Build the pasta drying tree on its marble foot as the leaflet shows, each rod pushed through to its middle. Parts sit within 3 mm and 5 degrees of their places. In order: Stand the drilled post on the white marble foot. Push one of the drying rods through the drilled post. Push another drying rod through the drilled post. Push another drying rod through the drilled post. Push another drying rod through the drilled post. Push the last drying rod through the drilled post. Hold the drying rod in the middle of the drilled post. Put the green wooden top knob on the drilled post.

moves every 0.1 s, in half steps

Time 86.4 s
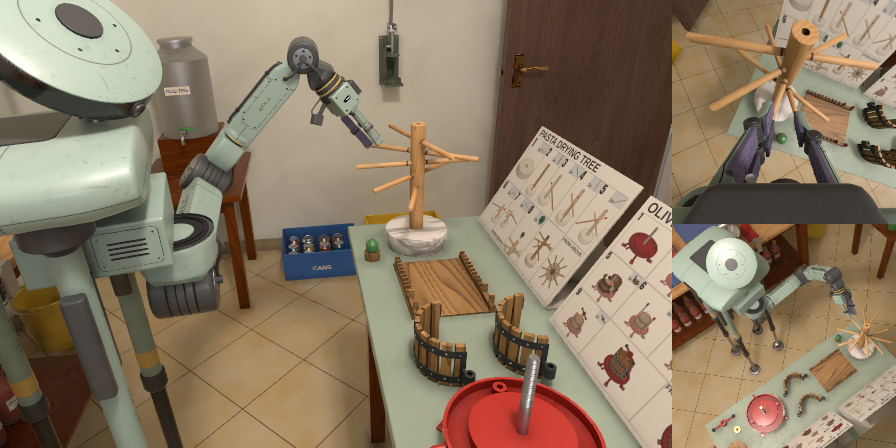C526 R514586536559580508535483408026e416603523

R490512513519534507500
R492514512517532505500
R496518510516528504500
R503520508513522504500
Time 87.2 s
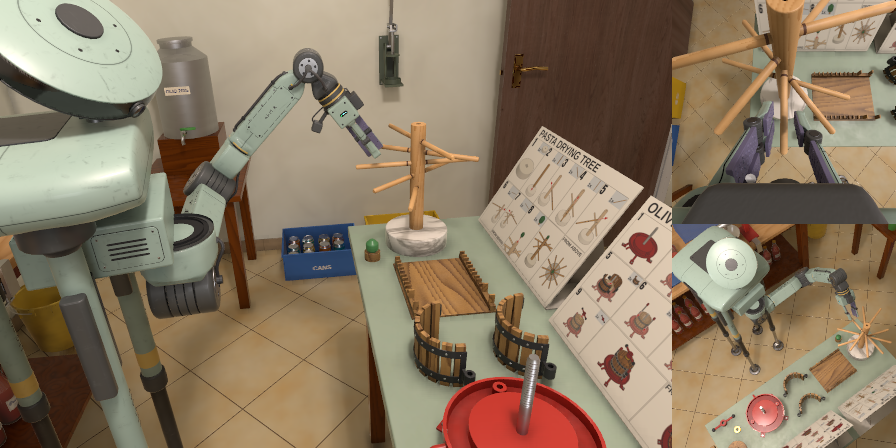C526 R515594540557582504507500400026e418608524

R500500500
hold
R501502501
R507512501
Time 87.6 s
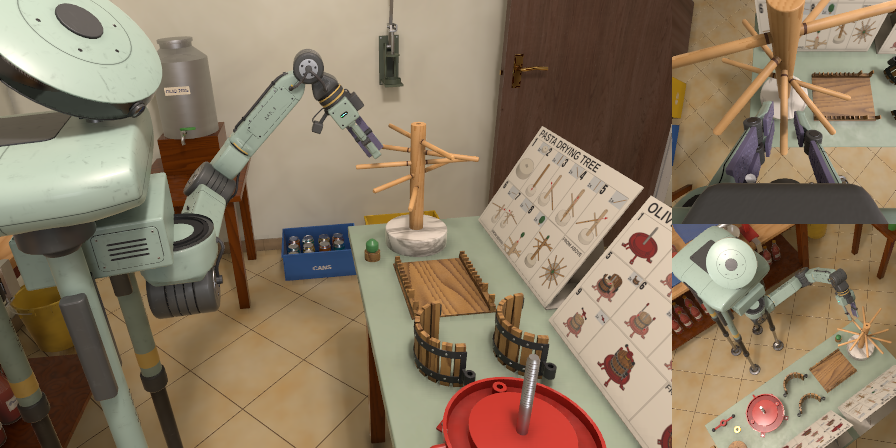C526 R516595540557582504507500400026e418608524

R514522500
R518526501
R517526502e504510501
R517526502e497510500
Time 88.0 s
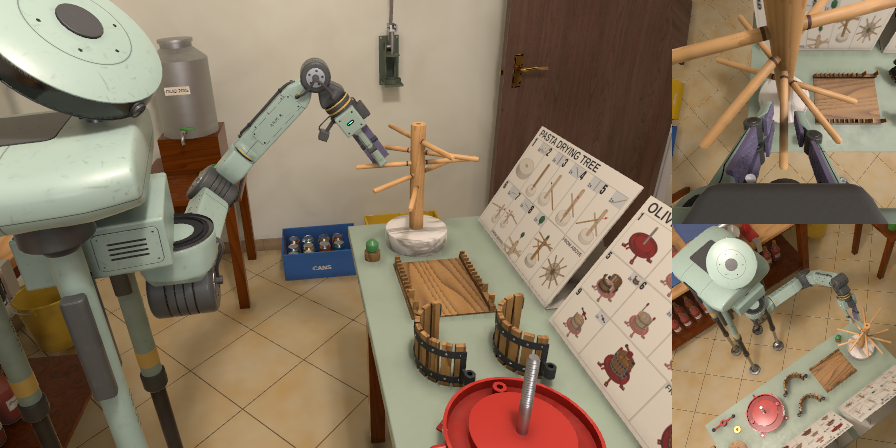C526 R519600540557582504507500400026e419611524

R514524502e504512501
R510516501e507510501
Re500504500
hold
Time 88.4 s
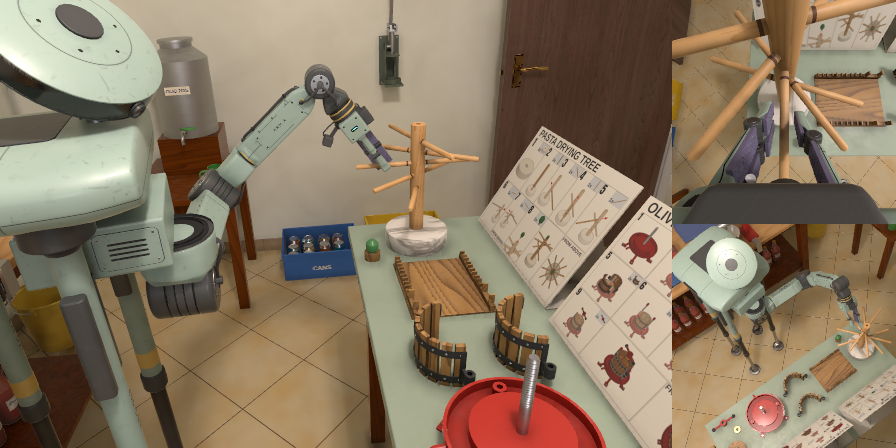C526 R521603540557582504507500400026e420613525

R500498500500500500474
R500500500
hold
hold
